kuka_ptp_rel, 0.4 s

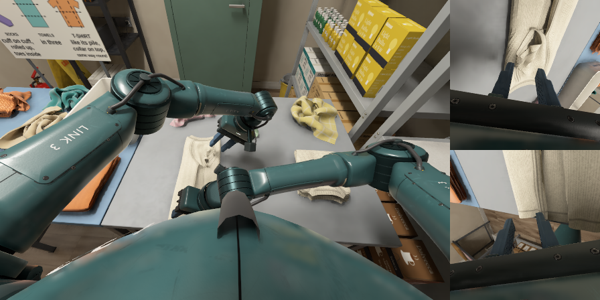R joints 62 17 -99 117 -131 51 -76, 265 120 874, -1 61 -79, 4 -79 -61, 35. L joints 84 -10 -116 51 -95 98 -116, 503 47 880, 0 59 -81, -3 81 59, 35. Torso joints 429. Base. Head 3 51. Camera 105 4 1351, 63 3 -78, 5 -100 0

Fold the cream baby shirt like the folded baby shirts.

R: PTP_REL {A1 9.08, A2 2.00, A3 2.09, A4 4.79, A5 12.11, A6 9.43, A7 -2.29}
L: PTP_REL {A1 5.64, A2 9.22, A3 5.46, A4 12.43, A5 2.72, A6 -2.92, A7 1.49}
